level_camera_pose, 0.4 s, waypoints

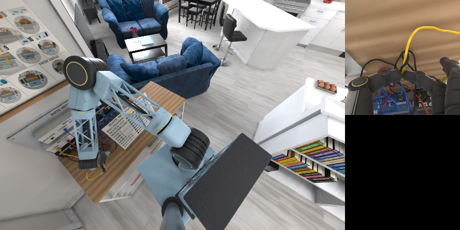R -539 909 198, -34 91 24, -76 -11 -64, 0, tips 0 -13 158, 30 94 176, 0 9 161, -30 95 176. Base. Camera 1809, 0 84 54, 100 0 0
R365727299466591524424489436000t500500500i500500500m500500500r500500500 B500500500

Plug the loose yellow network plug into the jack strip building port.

R360721300468591526424491436000t500510494m500484490
